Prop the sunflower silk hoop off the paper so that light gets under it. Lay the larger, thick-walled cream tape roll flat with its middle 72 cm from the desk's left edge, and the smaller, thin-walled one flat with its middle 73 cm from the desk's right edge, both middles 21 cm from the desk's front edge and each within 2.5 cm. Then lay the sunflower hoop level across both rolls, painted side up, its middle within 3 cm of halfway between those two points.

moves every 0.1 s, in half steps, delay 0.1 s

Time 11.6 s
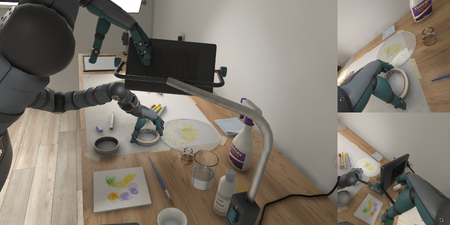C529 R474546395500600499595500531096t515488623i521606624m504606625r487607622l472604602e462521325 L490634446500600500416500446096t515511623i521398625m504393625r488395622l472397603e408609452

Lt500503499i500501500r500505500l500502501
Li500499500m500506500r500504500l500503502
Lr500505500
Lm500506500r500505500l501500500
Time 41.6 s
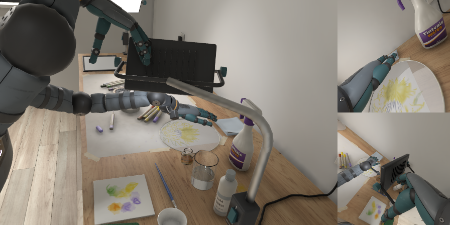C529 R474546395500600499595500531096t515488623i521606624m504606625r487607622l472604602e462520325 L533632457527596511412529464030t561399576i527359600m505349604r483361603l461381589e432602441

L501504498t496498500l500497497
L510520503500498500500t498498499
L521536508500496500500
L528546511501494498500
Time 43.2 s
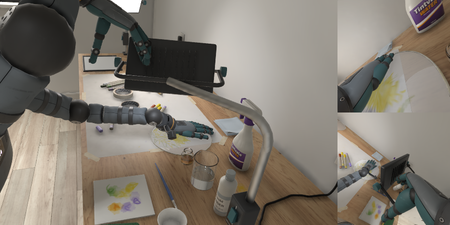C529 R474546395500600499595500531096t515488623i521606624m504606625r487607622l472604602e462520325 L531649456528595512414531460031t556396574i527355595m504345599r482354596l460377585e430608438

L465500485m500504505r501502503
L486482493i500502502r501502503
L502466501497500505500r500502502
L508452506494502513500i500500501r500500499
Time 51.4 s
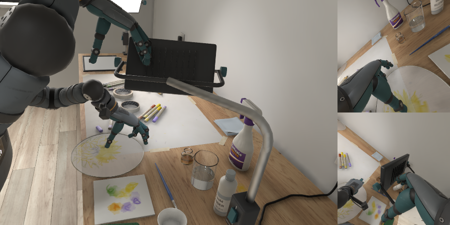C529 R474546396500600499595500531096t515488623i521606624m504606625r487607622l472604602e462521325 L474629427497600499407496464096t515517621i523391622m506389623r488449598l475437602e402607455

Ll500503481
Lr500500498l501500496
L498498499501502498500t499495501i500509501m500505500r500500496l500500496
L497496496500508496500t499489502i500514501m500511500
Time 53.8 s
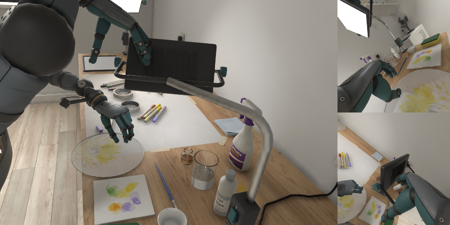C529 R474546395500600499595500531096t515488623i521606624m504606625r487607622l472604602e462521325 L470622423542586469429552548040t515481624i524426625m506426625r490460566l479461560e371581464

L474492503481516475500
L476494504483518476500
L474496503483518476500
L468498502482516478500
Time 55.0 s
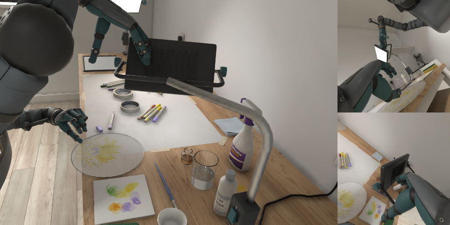C529 R474546395500600499595500531096t515488623i521606624m504606625r487607622l472604602e462521325 L433624426575536445472593523040t515481624i524426625m506426625r490460566l479461560e346619417

L455556492494492490500
L485554490495496496500
L502544492
L507526495
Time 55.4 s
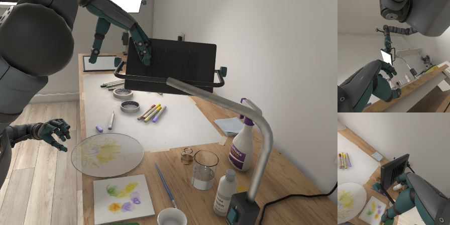C529 R474546396500600499595500531096t515488623i521606624m504606625r487607622l472604602e462521325 L421634426582525449479597514040t515481624i524426625m506426625r490460566l479461560e347622407

hold
hold
L512498490t500499500
L524500483t500495500i500506500m500506500
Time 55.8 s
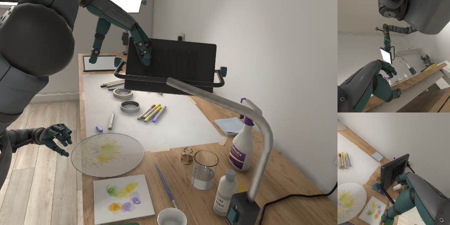C529 R474546396500600499595500531096t515488623i521606624m504606625r487607622l472604602e462521325 L422637425582525449478597513040t515481624i524426625m506426625r490460566l479461560e348623407

L532500480i500510500m500510500
L533498478t500495500i500506500m500504500
L528498480t500496500i500504500m500504500e506504496
L521498484t500497500i500502500m500502500
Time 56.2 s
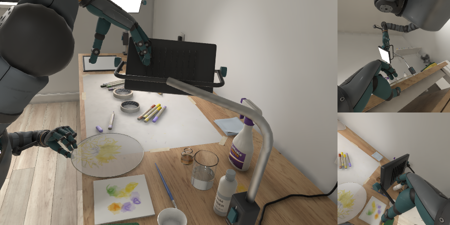C529 R474546395500600499595500531096t515488623i521606624m504606625r487607622l472604602e462521325 L429637421582526449478597514028t515476624i524434625m506434625r490460566l479461560e351625405

L511498492t500496500
hold
L499500497t501489497i499506498m500505498r500500498l500500498
Lt500498500i500501500m500501500r500500501l499500500
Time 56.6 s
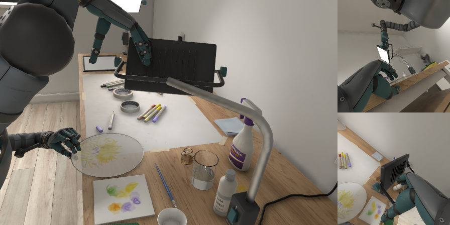C529 R474546395500600499595500531096t515488623i521606624m504606625r487607622l472604602e462521325 L432637419582526449478597514021t515472624i524435625m506435625r490460566l479461560e351625405

Lt501493498i500503499m500503499r500500499l500500499
Lt499501501i501501501m500502501r500500501l500500501
Lt500499501i500502501m500503501
Li500502501m500503501
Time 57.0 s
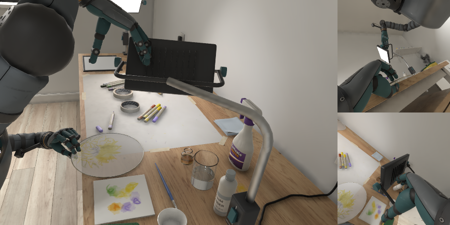C529 R474546395500600499595500531096t515488623i521606624m504606625r487607622l472604602e462521325 L432637419582526449478597514012t516465623i524439624m506439624r490460565l479461559e351625404

Lt500498501i500504500m500504500
Lt500496500i500505500m500505500
Lt500496500i500505500m500505500
Lt500495500i500505500m500505500
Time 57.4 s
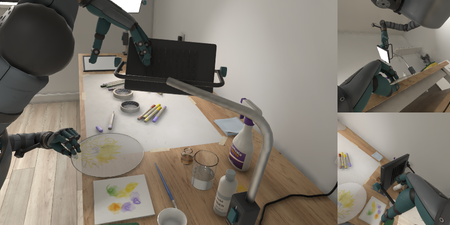C529 R474546395500600499595500531096t515488623i521606624m504606625r487607622l472604602e462521325 L432637419582526449478597514007t515465624i524443625m506443625r490460566l478461560e351625404

Lt500496500i500501500m500499500
Lt500496500m500499499
L499498497t500495498i499505498m500505498
L499488497499500497500t501485494i498511496m499512495r500499498l501500498
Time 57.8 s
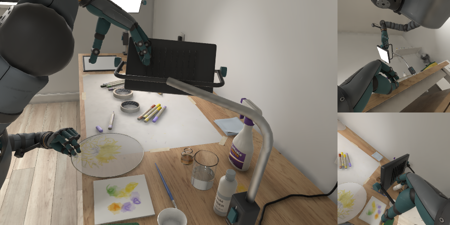C529 R474546395500600499595500531096t515488623i521606624m504606625r487607622l472604602e462521325 L432637419582526449478597514001t515460625i524444626m506444626r490460566l478461560e351625404

L498478499496500494500t503475487i496516493m499516492r500500497
L498472499495500491500t504471485i496515493l501500497
L499468502495500491500r500500497
L497456510495498491500r500500497l501500497
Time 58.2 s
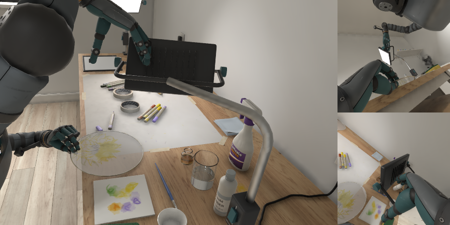C529 R474546395500600499595500531096t515488623i521606624m504606625r487607622l472604602e462521325 L432633419583521448482598511000t515459624i523448625m506448624r490460563l479461557e351625404

L496442518495496491500r500500497
L494426526495494491500r500500497l500500498e488492507
L494416530494494490500t503473487r500500497l500500498e485490513
L493416528494494490500
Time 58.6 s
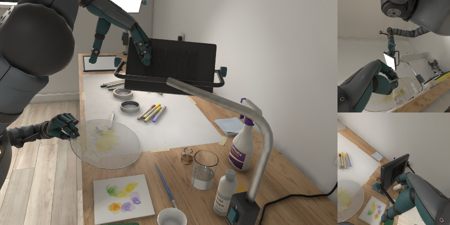C529 R474546395500600499595500531096t515488623i521606624m504606625r487607622l472604602e462521325 L431621424585514450488599508000t516458623i523447625m507448625r490460560l479461554e350624404

L495424524495494491500t503474487i497516493r500499498l500499498e505502503
L496440518497496492500e515512496
L497460512496498494500e514510498
L497480505r499499499l500499499
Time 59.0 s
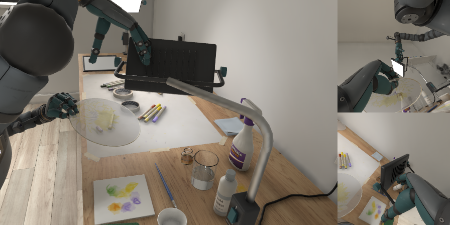C529 R474546396500600499595500531096t515488623i521606624m504606625r487607622l472604602e462521325 L430604430588507453494600504000t516458623i525447625m507447625r491459557l479460552e350624405

hold
hold
Lm498514492r500498499l500499499
L500500500501498498500
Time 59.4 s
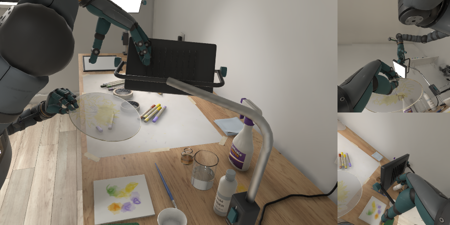C529 R474546396500600499595500531096t515488623i521606624m504606625r487607622l472604602e462521325 L430601431588506453495600503000t516458623i526447625m507447625r490459557l478459551e350625405

L502500519501496498500
L505500540500492500500e522514519
L509498564500488500500e545526522
L510498580500484500500e567532528
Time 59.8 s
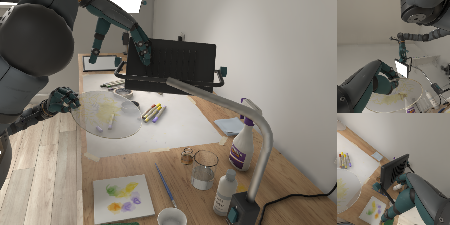C529 R474546395500600499595500531096t515488623i521606624m504606625r487607622l472604602e462521325 L431602435589505456495600502000t516458623i526447625m507447625r490457556l478458550e353626407

L512500590500482500500e576528537
L514500596500482500500e565516549
L513498597500482500500
L513498597500480500500
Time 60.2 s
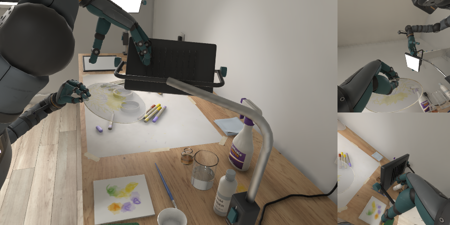C529 R474546396500600499595500531096t515488623i521606624m504606625r487607622l472604602e462521325 L434602456594505467495600501000t516458623i526447625m507447625r490457556l478458550e367632415

L513498597503480499500
L513498597502480501500
L515498598500480500500
L515500598500480500500e528468567
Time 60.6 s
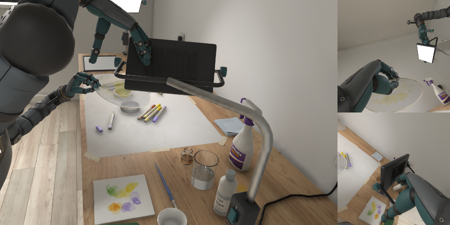C529 R474546396500600499595500531096t515488623i521606624m504606625r487607622l472604602e462521325 L437602479598505480495600501000t516458623i526447625m507447625r490457556l478458550e374629430

L514502591500482500500e527462564
L510508580502482501500
L507526554502488505500
L504544529501494512500
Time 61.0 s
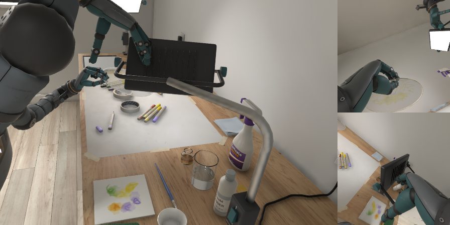C529 R474546396500600499595500531096t515488623i521606624m504606625r487607622l472604602e462521325 L441603500600505494495600500000t516458623i526447625m507447625r490457556l478458550e381621443

L498548508501496516500
L496544498500498522500
L493538497501500525500
L491532496502500528500t503474487i494516492
